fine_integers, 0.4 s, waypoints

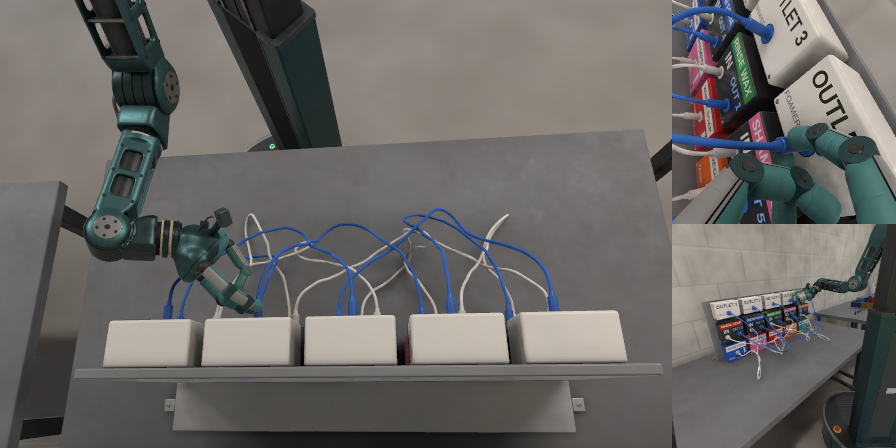R 296 447 1053, -5 94 -34, 96 14 24, 20, tips 0 29 106, 11 6 152, -12 7 152. Base. Camera 243 693 1799, -16 -30 -94, -69 72 -11
29630,44727,105348,-12398,-17081,-11459,2039,0,2922,10609,1092,630,15202,-1183,683,15203,0,0,0

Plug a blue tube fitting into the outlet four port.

30216,45316,105336,-12404,-17076,-11460,1677,0,2929,10599,-827,-523,14004,898,-477,13856,3,0,-4
